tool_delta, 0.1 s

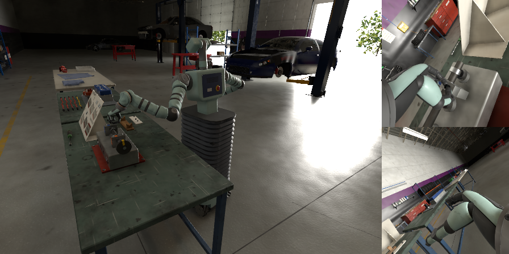R 56 517 2125, -85 5 -52, -53 -9 84, 81, tips 13 -10 103, 18 89 104, 3 90 105. L -469 499 1221, 0 100 0, 99 0 17, 2, tips 16 -28 91, 16 -47 92, 5 -38 53. Base. Camera 666, 1 38 92, 100 -2 0

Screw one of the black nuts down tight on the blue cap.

R500500500500500500500 L490503500500500500502t500502500i500499500m500500500 B500500500
